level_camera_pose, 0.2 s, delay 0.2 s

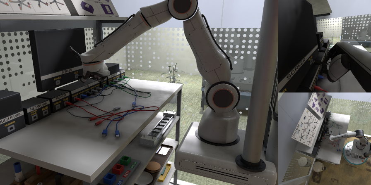R -279 295 1180, -51 72 47, 46 -23 86, 0, tips 25 55 154, 27 74 156, 9 64 89, -14 61 79, -31 60 72. Base. Camera 415, 0 30 95, 100 1 0
R430574545449572547546477586000t500500500i500500500m500500500r500500500l500500500 B500500500

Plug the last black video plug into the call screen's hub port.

R428574546449572547548478585000t501512494i502488493m500500501l501500500
